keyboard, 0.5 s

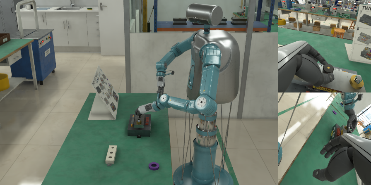R 150 879 2105, 0 100 -2, -19 -2 -98, 44, tips 15 17 125, 24 76 126, 7 77 126. L -6 873 1807, -32 68 66, 90 -1 44, 12, tips 15 -28 124, 16 -65 125, 6 -45 63. Base. Camera 983, 0 38 93, 100 1 0

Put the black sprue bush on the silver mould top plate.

L> d1 f8 w1 x12
